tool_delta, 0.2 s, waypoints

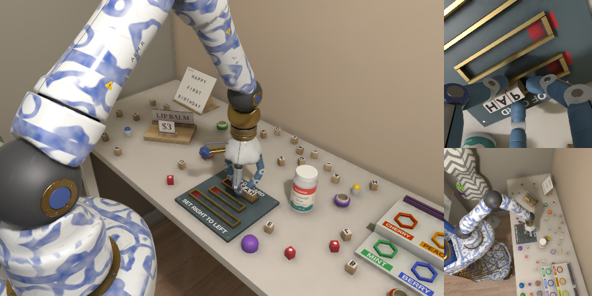R 50 597 709, 0 100 0, 28 0 96, 25, tips 0 -21 147, 16 10 146, -18 11 147. Base. Camera 1361, 0 56 83, 100 0 0

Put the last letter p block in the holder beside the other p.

R500500491500500500501t500500500i502501501m500500500
